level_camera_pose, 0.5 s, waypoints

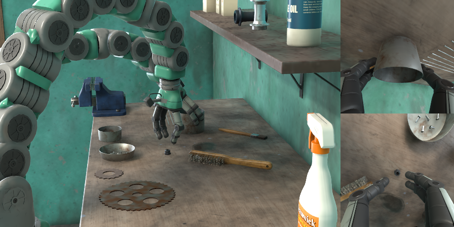R -17 485 1606, -5 100 7, -61 -9 79, 34, tips 0 -26 146, 12 25 147, -12 25 147. L 56 489 1844, 49 83 27, -48 0 88, 85, tips 0 53 146, 12 -49 147, -12 -49 146. Camera 1423, -1 25 97, 100 2 0
R496621651495600507439491579034t500500500i500500500m500500500 L514622711549583527452500588085t500500500i500500500m500500500

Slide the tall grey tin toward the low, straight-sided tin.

R496621651495600507439492579035t500499500 L506616707549583527452500588070t500474498i500519499m500521499
